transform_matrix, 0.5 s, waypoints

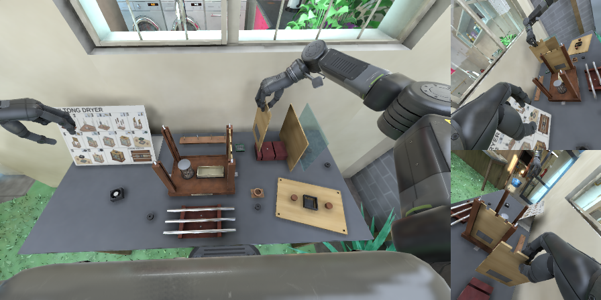R 569 -172 296, 0 13 -99, 0 99 13, 1, tips 15 37 124, 24 52 125, 6 53 125, -10 43 56, -22 42 51. L 380 449 373, 12 -17 -98, -56 80 -20, 40, tips 15 -19 124, 24 -74 126, 6 -74 125, -10 -40 66, -22 -39 60. Base. Head -2 54. Camera 66 -1 713, 58 -2 -81, -3 -100 0
right matrix: -1.000 0.001 -0.002 0.569 0.001 0.992 0.130 -0.172 0.003 0.130 -0.992 0.296; gripper: 0.001; thumb: 0.015 0.037 0.124; index: 0.024 0.052 0.125; middle: 0.006 0.053 0.125; ring: -0.010 0.043 0.056; little: -0.022 0.042 0.051
left matrix: -0.818 -0.563 0.118 0.380 -0.575 0.801 -0.166 0.449 -0.001 -0.204 -0.979 0.373; gripper: 0.040; thumb: 0.015 -0.019 0.124; index: 0.024 -0.074 0.126; middle: 0.006 -0.074 0.125; ring: -0.010 -0.040 0.066; little: -0.022 -0.039 0.060
base: 0.000 0.000 0.000
head: -0.034 0.941

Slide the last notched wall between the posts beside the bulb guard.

right matrix: -1.000 0.000 0.006 0.564 0.001 0.992 0.129 -0.158 -0.006 0.129 -0.992 0.451; gripper: 0.000; thumb: 0.016 0.046 0.121; index: 0.022 0.046 0.123; middle: 0.006 0.049 0.123; ring: -0.010 0.043 0.055; little: -0.021 0.042 0.051
left matrix: -0.818 -0.563 0.118 0.380 -0.575 0.801 -0.166 0.449 -0.001 -0.204 -0.979 0.372; thumb: 0.015 -0.020 0.124; little: -0.021 -0.039 0.060
head: -0.035 0.941
